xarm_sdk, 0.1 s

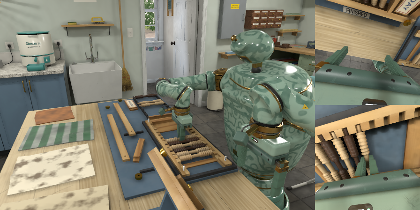R 417 -66 911, 0 0 -100, 0 -100 0, 11. L 415 378 1040, 0 0 -100, 0 -100 1, 110. Base. Camera 803 748 1420, -30 -88 -37, -94 33 -1
right.set_servo_cartesian([417.3, -65.9, 911.3, 179.7, -0.1, -0.1])
right.set_gripper_position(88)
left.set_servo_cartesian([414.7, 378.0, 1039.9, 179.7, 0.2, -0.1])
left.set_gripper_position(850)
base.move(0.0, 0.0, 0.0)

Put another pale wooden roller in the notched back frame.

right.set_servo_cartesian([417.1, -66.6, 910.8, 179.8, -0.2, 0.0])
right.set_gripper_position(204)
left.set_servo_cartesian([414.6, 377.8, 1040.0, 179.7, 0.2, -0.1])
base.move(0.0, -0.1, 0.0)
